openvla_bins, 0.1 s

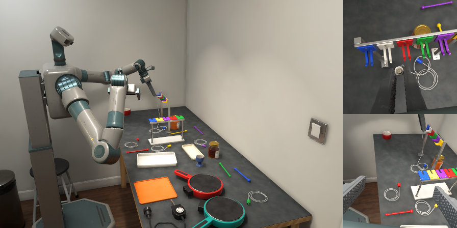R -253 -95 1523, -2 23 97, 100 2 2, 128. L -138 -159 2130, 40 82 42, 29 32 -90, 15. Base. Camera 836, 0 -94 -33

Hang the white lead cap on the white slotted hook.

128 128 128 128 128 128 255 127 127 132 128 128 128 18 128 128 128
